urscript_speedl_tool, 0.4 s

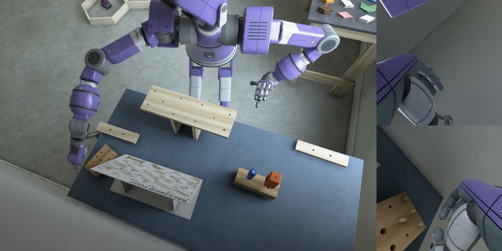R -596 1098 333, -24 97 7, -29 0 -96, 8, tips 17 31 107, 18 63 108, 6 44 74, -10 40 66. L 233 960 542, -35 2 -94, 15 99 -4, 45, tips 15 -17 124, 21 -76 125, 4 -77 125, -13 -76 122. Base. Camera 1194, -7 91 41, 100 8 0

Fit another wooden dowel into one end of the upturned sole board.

speedl(in_tool([0.014, 0.026, 0.073, 0.01, -0.01, 0.00]), a=5) # right
rq_move(234) # right
set_thumb([0.000, 0.000, 0.000]) # right
set_index([0.000, 0.000, 0.000]) # right
set_middle([0.000, 0.000, 0.000]) # right
set_ring([0.000, 0.000, 0.000]) # right
speedl(in_tool([0.000, 0.000, 0.000, 0.00, 0.00, 0.00]), a=5) # left
rq_move(136) # left
set_thumb([0.000, 0.000, 0.000]) # left
set_index([0.000, 0.000, 0.000]) # left
set_middle([0.000, 0.000, 0.000]) # left
set_ring([0.000, 0.000, 0.000]) # left
set_base([0.000, 0.000, 0.000])
